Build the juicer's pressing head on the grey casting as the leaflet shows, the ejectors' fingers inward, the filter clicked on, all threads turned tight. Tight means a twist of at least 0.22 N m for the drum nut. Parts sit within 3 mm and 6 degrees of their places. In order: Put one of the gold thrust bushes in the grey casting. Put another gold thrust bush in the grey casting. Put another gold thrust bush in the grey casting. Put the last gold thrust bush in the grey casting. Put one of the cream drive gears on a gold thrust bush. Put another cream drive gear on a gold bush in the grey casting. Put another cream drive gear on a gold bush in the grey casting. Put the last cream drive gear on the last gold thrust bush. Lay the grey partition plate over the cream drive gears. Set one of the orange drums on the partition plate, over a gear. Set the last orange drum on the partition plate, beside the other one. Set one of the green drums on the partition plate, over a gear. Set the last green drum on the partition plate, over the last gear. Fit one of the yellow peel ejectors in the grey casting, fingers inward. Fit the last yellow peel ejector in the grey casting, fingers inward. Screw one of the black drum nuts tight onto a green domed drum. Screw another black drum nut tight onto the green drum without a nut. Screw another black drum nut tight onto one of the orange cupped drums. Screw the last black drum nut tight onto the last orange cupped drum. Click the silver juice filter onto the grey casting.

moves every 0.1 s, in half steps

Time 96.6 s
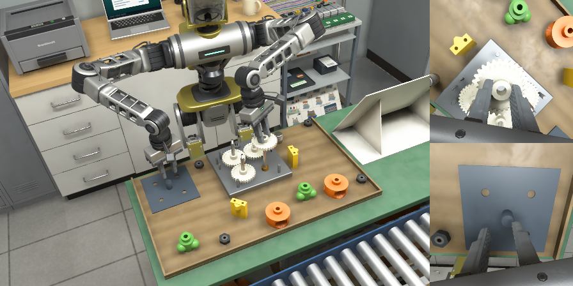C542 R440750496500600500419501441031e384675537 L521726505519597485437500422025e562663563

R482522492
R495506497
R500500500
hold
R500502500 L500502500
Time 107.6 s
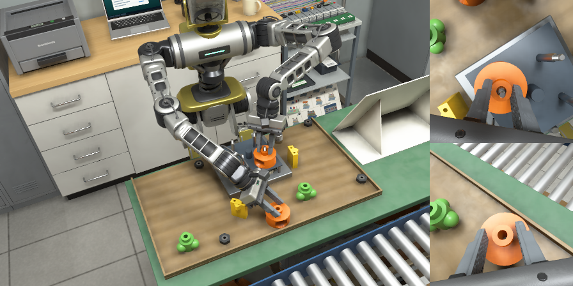C542 R527754456566572478469500405039e446705524 L521739505491597478408501540026e578676566

R500500498500500500477 L500500500500500500513
hold
hold
hold
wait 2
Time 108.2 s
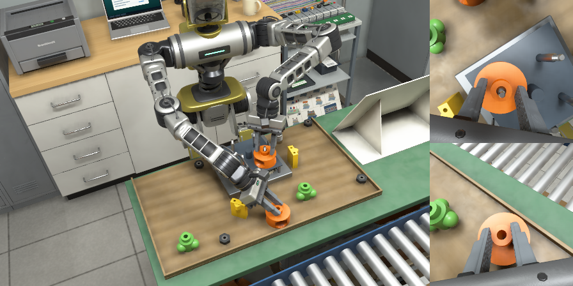C542 R527754456566572478469500405027e446705524 L521739505491597478408501540039e578676566

L500478500
L502456500
L508452492500496500500
R500496500 L520464481502492500500
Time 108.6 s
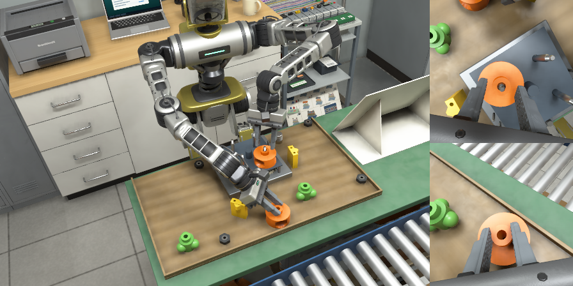C542 R527754456566572478469500405027e446705524 L522732504491597477408501539039e578673567

R500476502 L540482461500486500500e496494499
R499450502 L562502443500478500500e497504497
R494422508500506500500 L575522431500472500500
R486408518500514500500 L578538427500470500500
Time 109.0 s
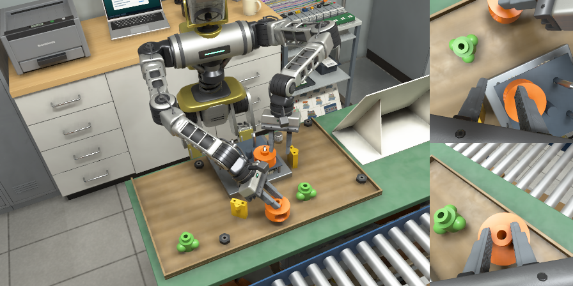C542 R527744457565572477467500405027e442700522 L534732493494597477403500525039e576674566

R478414535500522500500 L570544433500474500500
R471428549500528500500 L560542444498478500500
R467440558502534500500e434410508 L549538457498482499500
R463448565502540500500e447402520 L534534471498488499500
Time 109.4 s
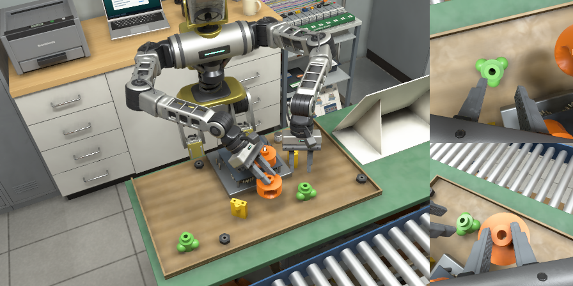C542 R521728466559572464449499414027e426682521 L547741480498597476400500508039e572681561

R460456570502542500500 L522528480498492500500
R456462577502548500500e465436523 L512518489500496500500
R451466583502552500500e474452521
R450472581500552500500
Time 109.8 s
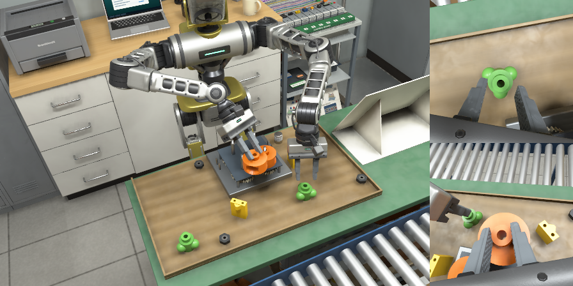C542 R511719482544572446422500437027e417667527 L550745477499597476400500504039e571684559

R455480575500550500500
R466494560500540500500
R477506539500526500500
R488508519502514501500
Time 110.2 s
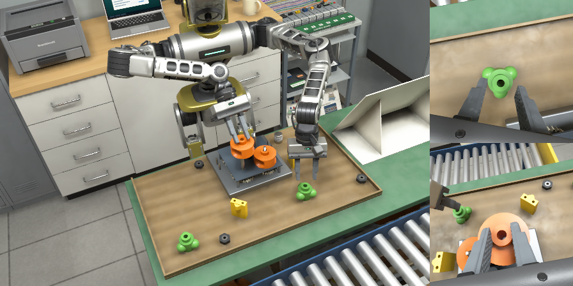C542 R503717495527571435408500462027e418660529 L550745478499597476400500504039e571684559

R496504507
R500500502
hold
hold
R500508500 L500508500
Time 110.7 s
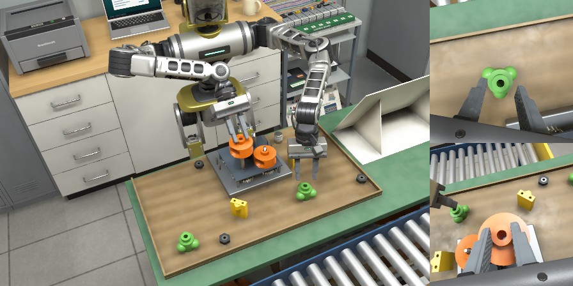C542 R503718496525572435407500464027e419660529 L550745477499597476400500504039e571684559

R502518501 L498518500
R502524501 L498524499
R500522500 L500522498
R500524500e505506497 L500518500
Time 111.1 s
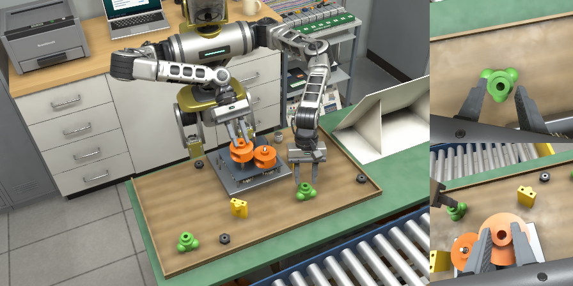C542 R503723496525572435407500464027e420662528 L550750477499597476400500504039e571686559

R500530500e507508496 L500518502
R500538502e508516492 L500516500
R500546500e510522489 L500514500
R500546500e510522489 L500512500
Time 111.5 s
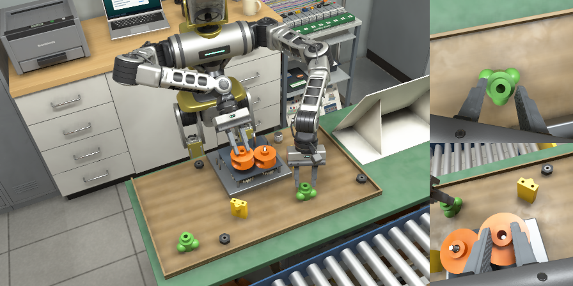C542 R503732496525572435407500464027e422666527 L550753477499597476400500504039e571688559

R500540500e508522490 L500510500
R500530502e506516492 L500508500
R500520500e505510497 L500506500
R500512500 L500506500
